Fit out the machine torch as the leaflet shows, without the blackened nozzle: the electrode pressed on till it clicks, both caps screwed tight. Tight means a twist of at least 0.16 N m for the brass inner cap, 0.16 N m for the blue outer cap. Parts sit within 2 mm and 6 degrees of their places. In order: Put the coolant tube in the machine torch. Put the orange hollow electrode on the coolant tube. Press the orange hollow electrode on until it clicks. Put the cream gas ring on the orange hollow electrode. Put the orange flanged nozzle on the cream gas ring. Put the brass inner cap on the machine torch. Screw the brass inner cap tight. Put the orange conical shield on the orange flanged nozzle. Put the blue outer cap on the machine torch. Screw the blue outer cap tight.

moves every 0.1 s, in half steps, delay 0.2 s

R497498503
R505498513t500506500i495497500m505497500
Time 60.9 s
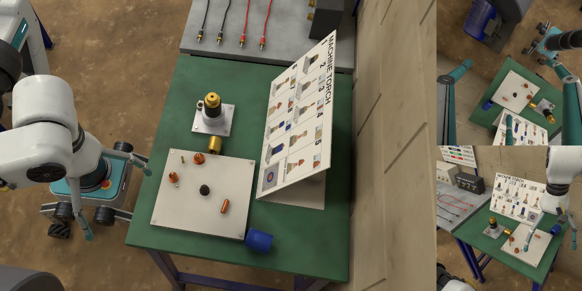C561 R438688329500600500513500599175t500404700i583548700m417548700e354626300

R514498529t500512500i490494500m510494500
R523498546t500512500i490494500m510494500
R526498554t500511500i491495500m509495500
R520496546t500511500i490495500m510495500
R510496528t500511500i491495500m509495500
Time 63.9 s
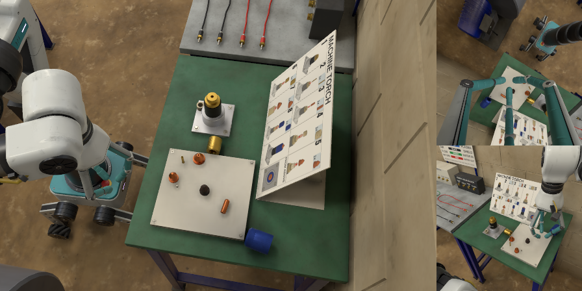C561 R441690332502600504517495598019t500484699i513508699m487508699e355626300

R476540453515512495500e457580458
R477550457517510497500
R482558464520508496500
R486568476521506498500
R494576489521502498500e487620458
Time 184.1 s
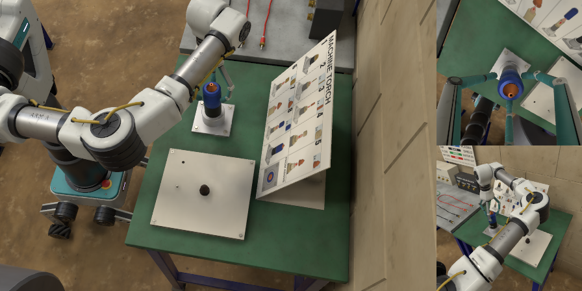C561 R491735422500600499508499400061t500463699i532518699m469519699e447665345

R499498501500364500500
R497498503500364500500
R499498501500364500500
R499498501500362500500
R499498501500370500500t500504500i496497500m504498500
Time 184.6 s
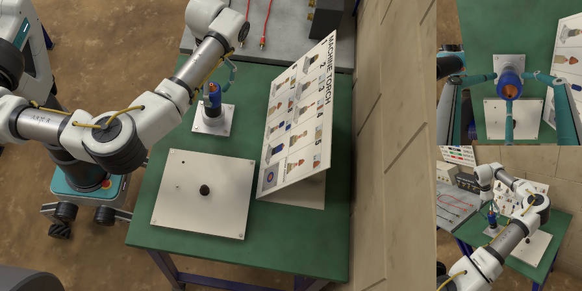C561 R491735422501600500588499453061t500463699i532518699m469519699e448667344

R497498503500382500500e500506497
R497498503500410500500t500504500i496498500m504498500
R497498503500446500500t500504500i496498500m499500500
Rt500504500i496498500
Rt500499500i496498500
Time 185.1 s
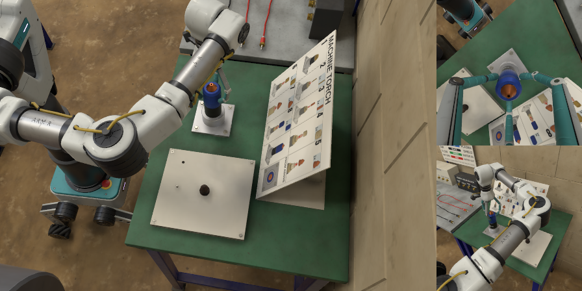C561 R491735422501600501594499534053t500467699i527516699m471517699e448669344

Rt500500501i500499500
Rt500507499i492495498m509495499
R499498501t500514497i484491495m517491496
Rt500518495i478488493m521488494
Ri479488493
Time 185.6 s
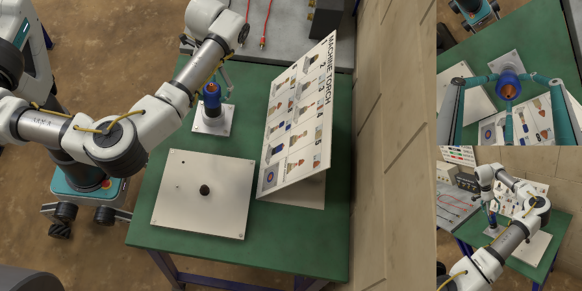C561 R491735422501600501592499539048t500470699i524514699m472517699e448669344

hold
Rt500516496
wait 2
R499496501500530500500
R499496501499560499500
R499496501499592499500
R499498501500610500500
R499498501500620500500
R497498503500626500500m519486494
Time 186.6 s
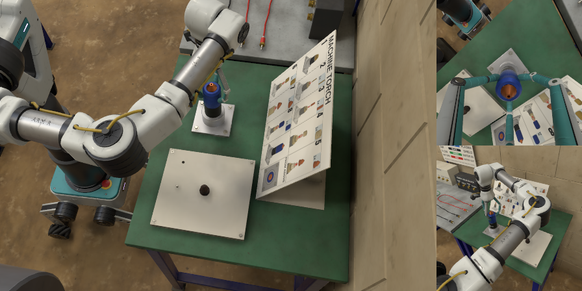C561 R491735422501600500600499505048t500470699i524514699m472517699e448668344

R497498503500628500500e500486506
R496496502500628500500
R496496502500628500500
R494498503500626500500
R494498503500626500500
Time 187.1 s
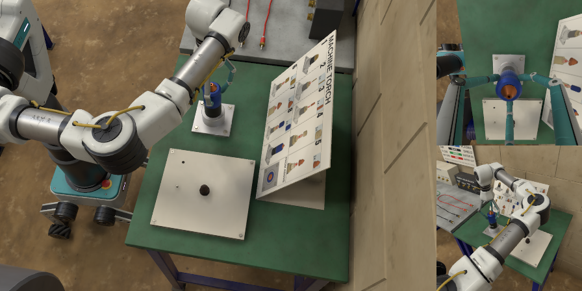C561 R491735422501600499565499424048t500470699i524514699m473517699e447666344

R494498503500626500500
R493496505500628500500
R495496506500628500500t500515496i478489493m518485494
R495496506500628500500e499486504
R495498506500626500500
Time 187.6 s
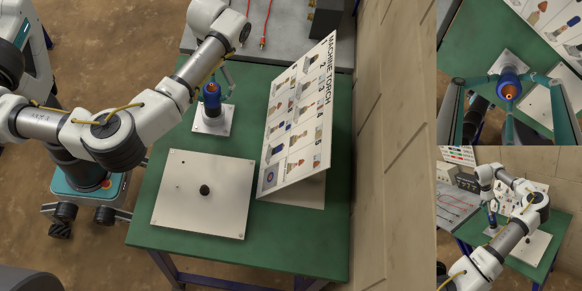C561 R491735421500600499479499402048t500470699i525514699m473517699e447664345

R493496507500626500500
R495498509500624500500
R495498509500614500500
R495496509501602499500
R495496509501588499500
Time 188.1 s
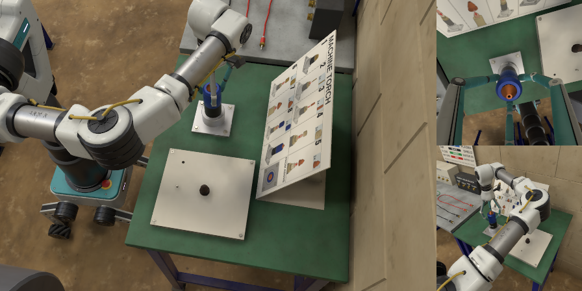C561 R491736421499600499410499457048t500470699i525514699m473517699e447661345

R496496510501578499500
R498496509501572501500
R498496509501568501500i478490493
R498496509500568500500e497488500
R498496509501566499500i476492493m516484494
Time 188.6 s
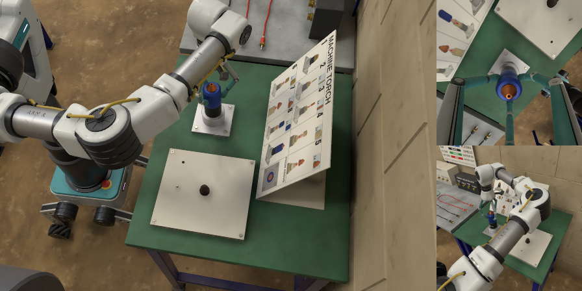C561 R491736421499600500402499517048t500470699i525513699m474517699e446660345

R498496509501554499500
R499498501500482500500t501516496i475494493m514483495
hold
hold
Ri478489493m518485494
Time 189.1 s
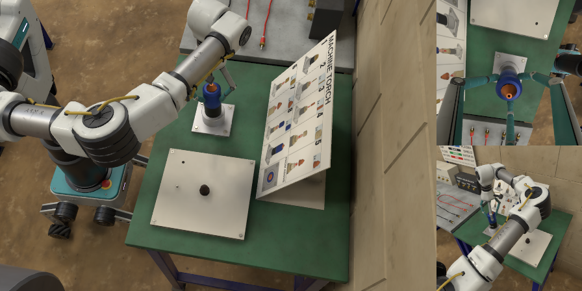C561 R491736421498600500409499541048t500470699i525514699m473517699e446659345

hold
R497498503500500500500t501515497i481487494m521487494
hold
hold
Rm521488494
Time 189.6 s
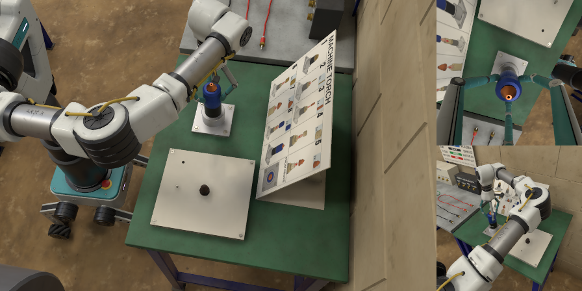C561 R490736421498600500406498534048t500470699i522516699m470515699e446659345

R500498503t500510498i488492496m514492497
Rt500502499i497498499m503498499
Rt500499500i501500500m499500500
Rt500498500i501500500m499500500
Rt500498500i501500500m499500500
Rt500498500i502501500m498501500
Rt500495500i508503500m495503500
Ri509503500m496503500
Rt500496500m499502500
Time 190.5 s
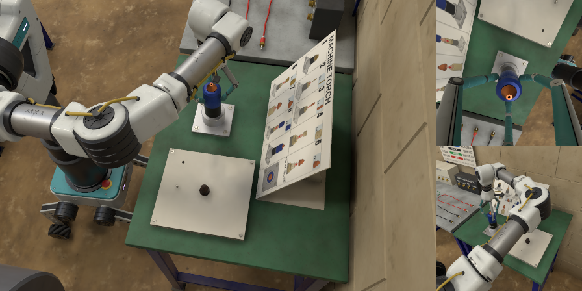C561 R491736421498600500406498534057t500465699i527518699m466517699e446659345

Rm502501500
R497490503t500495501i504502501m498502501
R496468504500498500500t500492501i507503501m495504501
R496438504i506503500m495503500
R493404499
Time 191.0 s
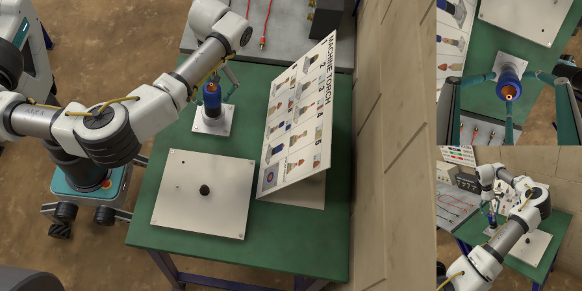C561 R491735421498600500406498534070t500459699i536521700m464520700e446659345

R487380491
R478372480
R472380471
R471406470
R474434476
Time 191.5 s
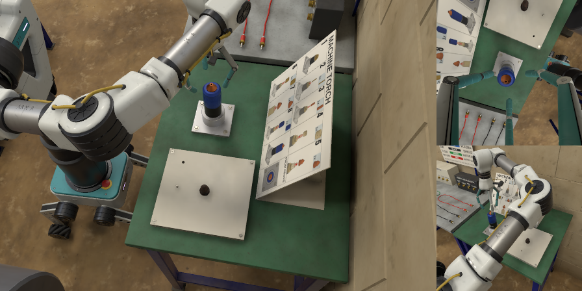C561 R488712418498600500406498533080t500454700i540523700m460523699e442648343

R484464485
hold
R496494502
hold
hold
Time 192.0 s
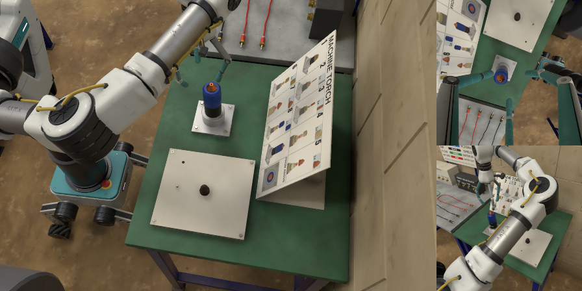C561 R485704414498600500406498533080t500454700i540523700m460523699e439645340

hold
hold
hold
hold
hold
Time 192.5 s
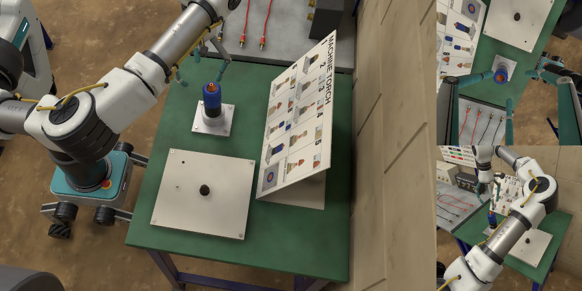C561 R485704414498600500406498533080t500454700i540523700m460523699e439645340

hold
hold
hold
hold
hold
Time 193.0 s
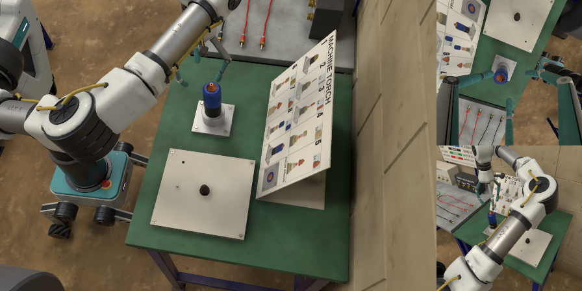C561 R485704414498600500406498533080t500454700i540523700m460523699e439645340

done
